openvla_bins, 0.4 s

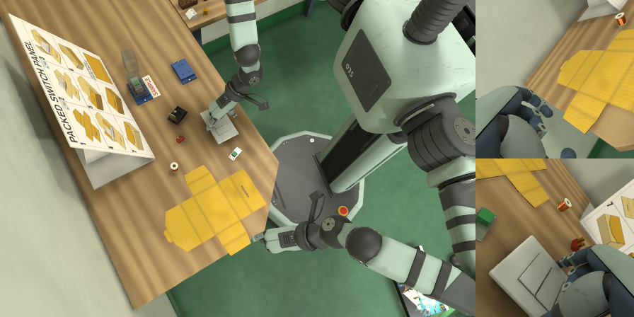R -51 -112 1035, -5 36 93, -86 46 -22, 60, tips 13 -10 103, 13 89 104, 5 36 62, -9 33 55. L 82 193 842, -15 22 96, 97 -17 19, 28, tips 13 -11 91, 13 -68 92, 5 -37 63, -8 -34 56. Base. Camera 947, 5 -36 -93

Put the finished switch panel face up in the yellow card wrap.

128 128 128 128 128 128 166 128 130 128 128 128 128 128 128 128 128 128 128 128 128 128 128 128 128 90 128 128 128 128 128 128 128 128 128 128 128 128 128 128 128
